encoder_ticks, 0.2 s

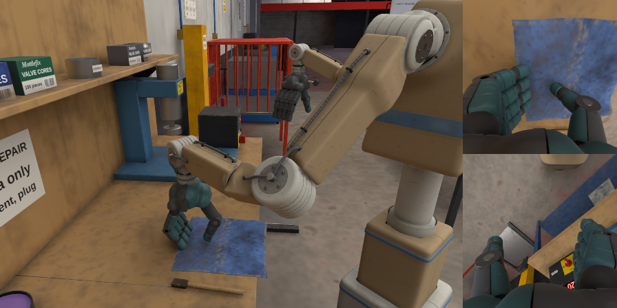R joints 55 15 59 17 -112 -81, 662 -242 228, 0 0 -100, 0 100 0, 156, tips 0 -96 181, 43 93 184, 14 93 184, -14 93 184, -43 93 184. L joints 4 43 86 46 -94 43, 400 499 29, -4 -5 -100, -71 -70 6, 42, tips 0 36 180, 43 -32 183, 14 -32 183, -14 -32 183, -43 -32 183. Torso joints 703. Camera -265 893 596, 72 -58 -38, -63 -78 -1
2671,2220,2723,2244,770,1121,156,0,-96,181,43,93,184,14,93,184,-14,93,184,-43,93,184,2099,2539,3032,2568,982,2541,42,0,36,180,43,-32,183,14,-32,183,-14,-32,183,-43,-32,183,703

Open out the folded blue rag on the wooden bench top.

2672,2219,2722,2243,770,1121,156,0,-96,181,43,93,184,14,93,184,-14,93,184,-43,93,184,2097,2539,3026,2573,986,2538,44,0,36,180,43,-32,183,14,-34,184,-14,-33,184,-43,-33,184,702
